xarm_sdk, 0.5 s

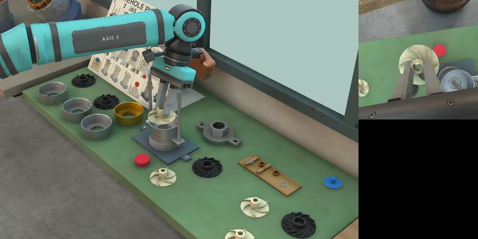R 758 -270 1005, -37 -6 -93, -15 99 -1, 18. Camera 85 -1229 1779, 50 66 -57, 80 -60 0
arm.set_servo_cartesian([757.9, -269.6, 1005.5, -179.6, -22.0, -171.8])
arm.set_gripper_position(141)

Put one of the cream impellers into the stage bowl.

arm.set_servo_cartesian([826.4, -178.4, 1018.7, -180.3, -19.7, -175.5])
arm.set_gripper_position(97)
